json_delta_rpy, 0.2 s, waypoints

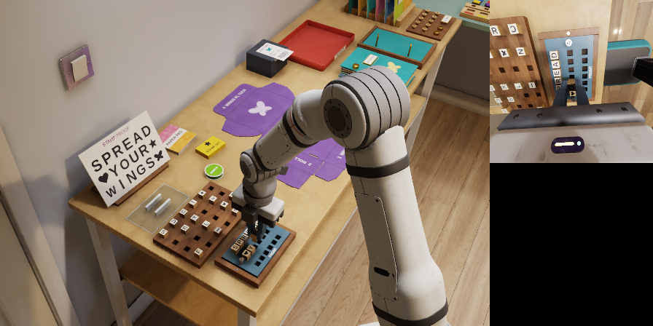R 463 -188 78, 1 0 -100, -100 0 -1, 15. Base. Camera 99 466 993, 38 -63 -68, -84 -54 2

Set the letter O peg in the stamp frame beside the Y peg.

{"arm": {"position": {"x": -0.6, "y": 0.4, "z": -15.7}, "rotation": {"roll": 0.0, "pitch": 0.2, "yaw": -0.4}, "grip": 0.00}, "base": {"forward": -0.2, "left": 0.0, "turn_left": 0.0}}
